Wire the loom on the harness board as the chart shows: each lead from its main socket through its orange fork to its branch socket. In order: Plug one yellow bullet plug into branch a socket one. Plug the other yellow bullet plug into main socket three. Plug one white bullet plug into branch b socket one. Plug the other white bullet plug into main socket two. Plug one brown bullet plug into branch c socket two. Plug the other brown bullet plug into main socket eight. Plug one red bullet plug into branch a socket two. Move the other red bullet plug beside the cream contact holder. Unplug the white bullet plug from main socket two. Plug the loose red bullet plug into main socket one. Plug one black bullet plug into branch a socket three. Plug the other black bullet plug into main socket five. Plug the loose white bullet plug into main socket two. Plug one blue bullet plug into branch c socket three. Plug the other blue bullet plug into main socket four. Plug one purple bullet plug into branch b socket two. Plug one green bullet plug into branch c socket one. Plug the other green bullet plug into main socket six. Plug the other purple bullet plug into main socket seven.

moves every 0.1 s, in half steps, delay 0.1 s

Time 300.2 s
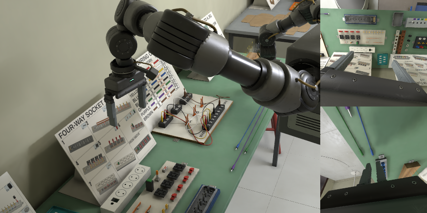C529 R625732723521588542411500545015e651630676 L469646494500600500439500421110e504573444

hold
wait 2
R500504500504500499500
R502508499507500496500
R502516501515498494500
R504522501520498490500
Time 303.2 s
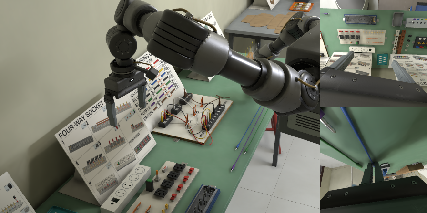C529 R627747726531571563410500544008e640645672 L469646494500600500439500421110e504572444

R474448495497508511500
R462438492496512514500
R447432490493516521500
R437430489491520526500
R430430489489522528500
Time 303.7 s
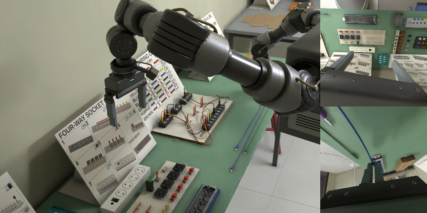C529 R617732724527577557416490553008e642635674 L469646494500600500439500421110e504572444

R426430488488522531500
R423434487488522531500
R423442487490524530500
R425454486490524530500
R426462488490522530500
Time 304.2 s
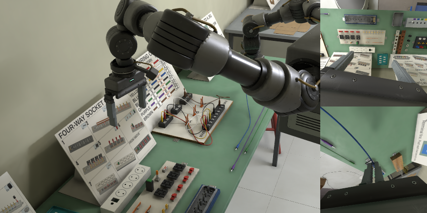C529 R598716721515588545433475570008e638626675 L469646494500600500439500421110e504572444

R426468488488522531500
R426474488488522532500
R428478487490524532500
R428478487490524532500
R426480488490522530500
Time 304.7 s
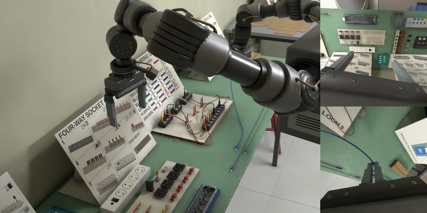C529 R579708717498594535457468584008e634625674 L469646494500600500439500421110e504572444

R428484487488522531500
R428488487490522532500
R430492487490522532500
R430498487490522532500
R430502487488524532500
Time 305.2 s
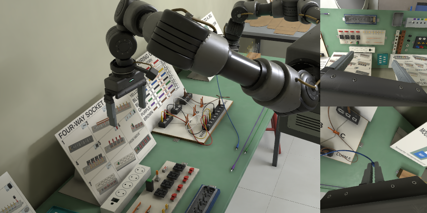C529 R560705714478593528485468594008e630627673 L469646494500600500439500421110e504572444

R432506486488522531500
R430506487490522532500
R432508486490522532500
R432512486490524532500
R432516486490524532500
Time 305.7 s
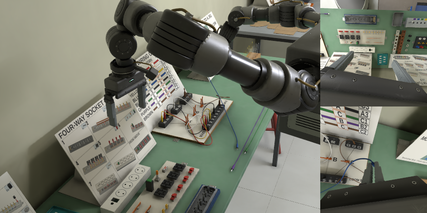C529 R542707711459587526512477597008e627635671 L469646494500600500439500421110e504572444

R432524486490522532500
R434532488490522530500
R436540487490522530500
R445546489491520527500
R454550490494516523500
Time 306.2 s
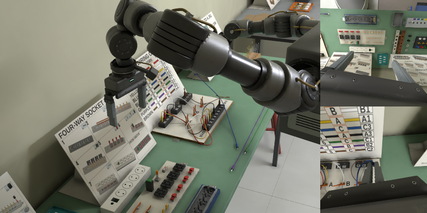C529 R525715707442577528536493593008e621647667 L469646494500600500439500421110e504572444

R467554493496512516500
R477552494497508511500
R489550497
R498546499
R500538500501500502500
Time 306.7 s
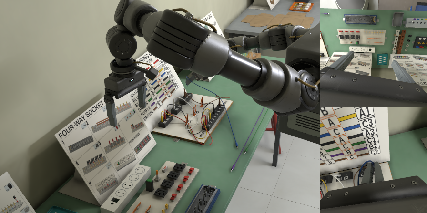C529 R518728706437571530543500590008e616657661 L469646494500600500439500421110e504572444

R502530499
R500522500
R500518500
R502516499
R501514498
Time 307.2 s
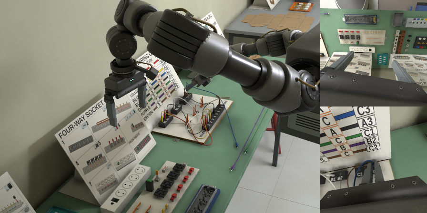C529 R518734706436571530543501590008e614661658 L469646494500600500439500421110e504572444

R500512500
R500510500
R500510500
R500510500
hold
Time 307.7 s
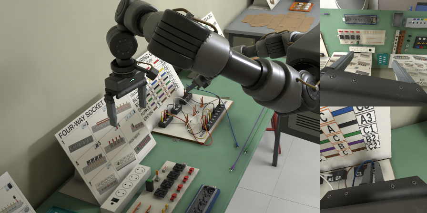C529 R518736706436570531543500590008e613662657 L469646494500600500439500421110e504572444

hold
hold
hold
hold
R502510499499500498500
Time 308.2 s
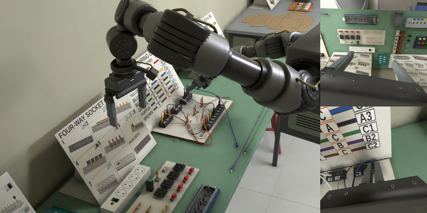C529 R518737706436570531543500590008e613662657 L469646494500600500439500421110e504572444

R502516499
R502522499499500496500
R502526501
R502530501
R504532501
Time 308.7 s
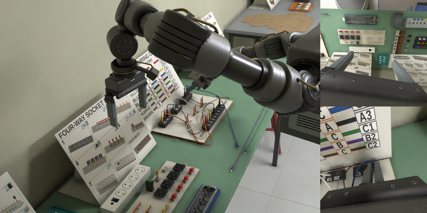C529 R518738706436570531543500590008e611663656 L469646493500600500439500421110e504572444

R504524499
hold
hold
hold
hold
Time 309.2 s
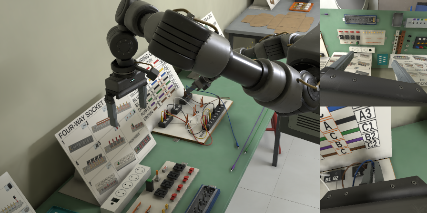C529 R518738706435570531544500590008e612663656 L469646493500600500439500421110e504572444

hold
hold
hold
hold
hold
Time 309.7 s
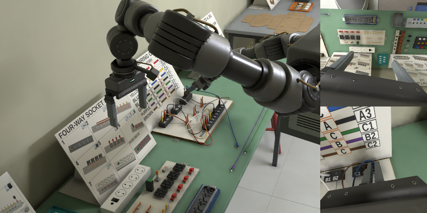C529 R518738706435570531544500590008e612663656 L469646493500600500439500421110e504572444

hold
hold
hold
hold
R502512499
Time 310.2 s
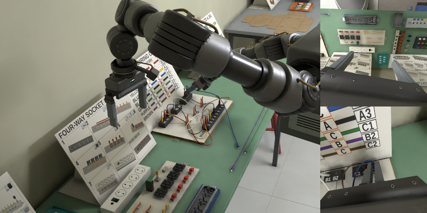C529 R518738706435570531544500590008e611663656 L469646493500600500439500421110e504572444

R502502499497500497510
R502500499498500499508
hold
hold
hold
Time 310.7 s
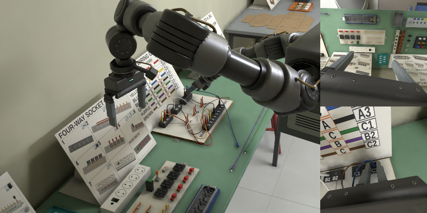C529 R518738706436570531544501590015e612663656 L469646494500600500439500421110e504572444

R503496497
R507490496
R513478496
R519466493
R523454487499500498500
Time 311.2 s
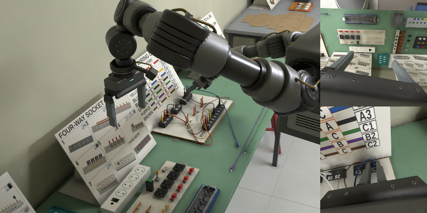C529 R520735705436571531544501590016e618661661 L469646494500600500439500421110e504572444

R526446480498502499500
R528444473493506496500
R532448466490508493500
R532452458485512492500
R533462449480516489500
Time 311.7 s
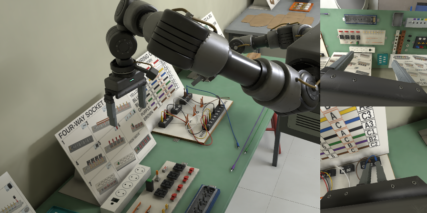C529 R527722698440574530548503588016e630653668 L469646494500600500439500421110e504572444

R532476439478520488500
R533488434475522484500
R534496430472524483500
R533496428470524484500
R535496426470524484500e479486498
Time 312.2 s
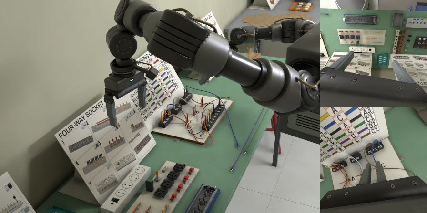C529 R536717682454586523564514575016e629650668 L469646494500600500439500421110e504572444

R535496427470524484500e474484497
R533496428472524483500e475476499
R532496424470524482500e477468500
R532494424470524482500e480462502
R535494426470526482500e482464501
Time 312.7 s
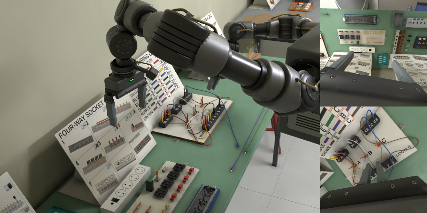C529 R545715664470595508581521555016e624644669 L469646494500600500439500421110e504572444

R535494426472526483500e482462501
R534492424470524484500e486462502
R534494424470524484500e488464501
R534496424470524482500e492470500
R534500424470524482500e492472500
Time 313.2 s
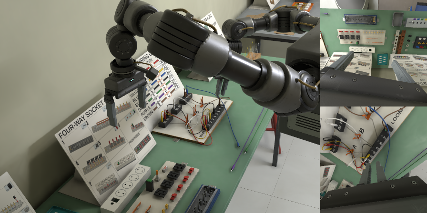C529 R553714645483598490593519531016e621635669 L469646494500600500439500421110e504572444

R532502422470524484500e498488501
R532508424470524484500
R532512424470524484500
R530516429473524485500
R527522434475522486500
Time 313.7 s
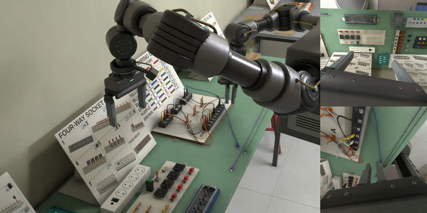C529 R562715626492595468599510506016e622638669 L469646494500600500439500421110e504573444

R523524443478518488500
R520524455483514490500
R513520467488510493500
R508518477490508495500
R505514488
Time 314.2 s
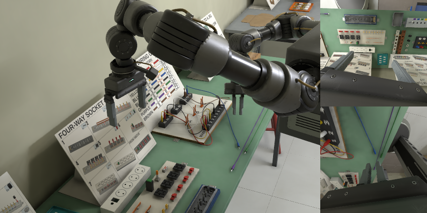C529 R566721614495589455600501492016e624646668 L469646494500600500439500421110e504573444

R503512495
hold
hold
hold
hold
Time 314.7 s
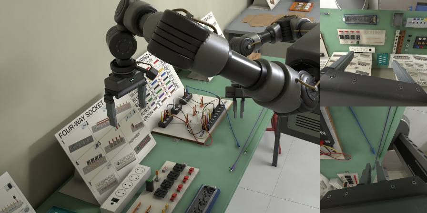C529 R567723613496589454600500491016e624647668 L469646494500600500439500421110e504573444

hold
R501508496496500501500
R500518492494498500500
R499532484490494501500
R497544476485492500500
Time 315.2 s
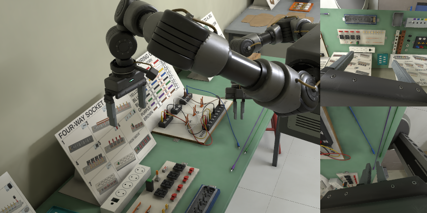C529 R567725612496587451600500492016e624650667 L469646494500600500439500421110e504573444

R497558470482490501500
R497564468480490502500
R499562469482490501500
R499556473486494502500
R499546482492496502500
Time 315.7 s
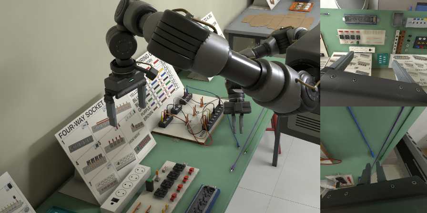C529 R566740604501578438600500500016e620661661 L469646494500600500439500421110e504573444

R501538487
R500526494500500500500
R501520498
R500512500
R500508500
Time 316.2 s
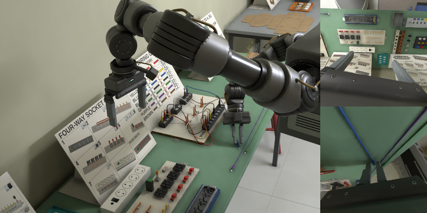C529 R566748601501577436600500501016e619665659 L469646494500600500439500421110e504573444

hold
hold
R500502500500500500485
hold
hold
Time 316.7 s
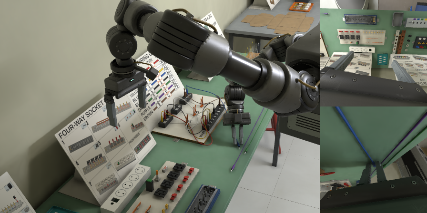C529 R567749602501576436600500501008e619666659 L469646494500600500439500421110e504573444

hold
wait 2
R498496499
R498490501
R499482502502498501500e500482508
R502476506
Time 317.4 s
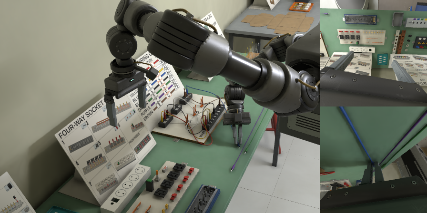C529 R566747602501577436600500501008e619664659 L469646494500600500439500421110e504573444

R502472514505496505500
R504470520508494506500
R502462529511490509500
R504460534513488511500
R504458544516484514500
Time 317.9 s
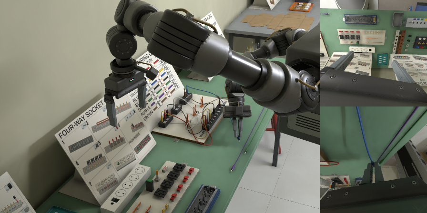C529 R567739607500581441600506507008e621656664 L469646494500600500439500421110e504573444

R504456551520482517500
R504452557523482521500
R505448561524480520500
R505440561526478519500
R504434559526478519500
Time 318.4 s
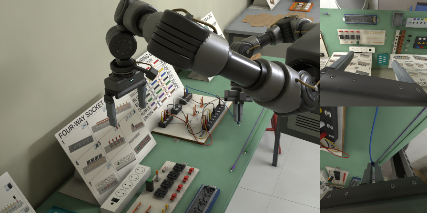C529 R568727621494590458595519526008e627643670 L469646494500600500439500421110e504573444

R507426560525480522500
R507418560525480522500
R507414560525480522500e542430517
R507412560524478520500e543430513
R506414559524478520500
